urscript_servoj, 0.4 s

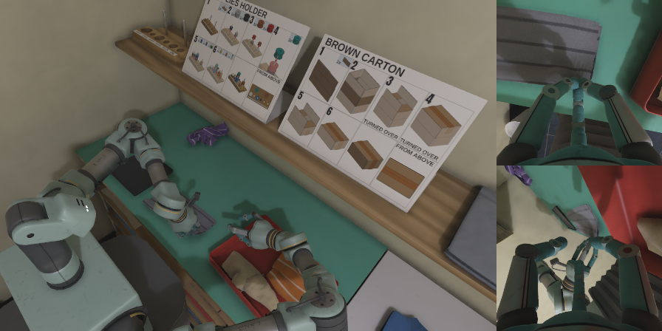R joints 99 36 -125 94 -11 43 -48, 497 -23 120, -10 89 -45, -91 -27 -32, 43, tips 0 -29 147, 25 15 147, -26 15 147. L joints 92 28 -106 135 -149 108 28, 398 116 57, 31 8 -95, 65 -74 15, 0, tips 0 5 148, 5 -3 148, -9 -8 148. Torso joints 293. Base. Camera 47 -437 1043, 53 46 -71, 70 -71 6
servoj([1.7207, 0.6238, -2.1806, 1.6361, -0.1915, 0.7433, -0.8310]) # right
rq_move(178) # right
set_thumb([0.000, -0.029, 0.147]) # right
set_index([0.025, 0.015, 0.147]) # right
set_middle([-0.026, 0.015, 0.147]) # right
servoj([1.6139, 0.4910, -1.8465, 2.3627, -2.6024, 1.8801, 0.4878]) # left
rq_move(255) # left
set_thumb([0.000, 0.005, 0.148]) # left
set_index([0.005, -0.003, 0.148]) # left
set_middle([-0.009, -0.008, 0.148]) # left
set_torso([0.293])
set_base([0.000, 0.000, 0.0000])

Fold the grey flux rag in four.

servoj([1.6252, 0.6577, -1.6997, 2.3586, -2.4568, 1.7761, 0.4257]) # left
rq_move(177) # left
set_thumb([0.000, -0.026, 0.127]) # left
set_index([-0.029, 0.017, 0.115]) # left
set_middle([0.027, 0.015, 0.116]) # left
set_base([0.000, 0.000, -0.0004])
